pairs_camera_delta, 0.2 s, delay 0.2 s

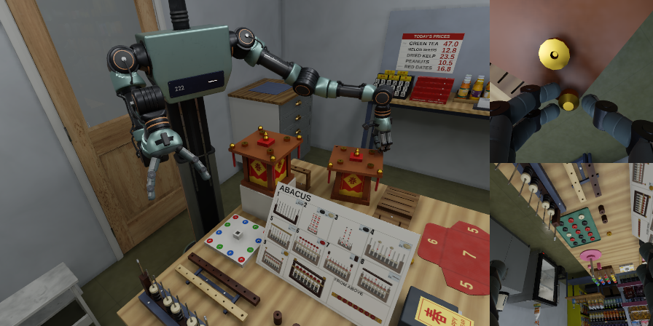R -172 55 707, 35 94 -1, 86 -32 39, 126, tips 0 -75 146, 12 74 147, -12 74 147. L 594 -69 1183, 19 86 48, -11 -47 88, 20, tips 0 19 146, 12 -18 146, -12 -19 146. Base. Camera 795, -8 -85 -52

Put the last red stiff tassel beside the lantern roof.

R: position x=+0 y=+0 z=+0 index index_x=+0 index_y=+0 index_z=+0 middle middle_x=+0 middle_y=+0 middle_z=+0 | L: position x=-12 y=-19 z=-9 rotation rx=+0.5 ry=+0.6 rz=+0.9 grip=+8 thumb thumb_x=+0 thumb_y=+5 thumb_z=+0 index index_x=+0 index_y=-4 index_z=+0 middle middle_x=+0 middle_y=-3 middle_z=+0 | base forward=+0 left=+0 turn_left=+0.0
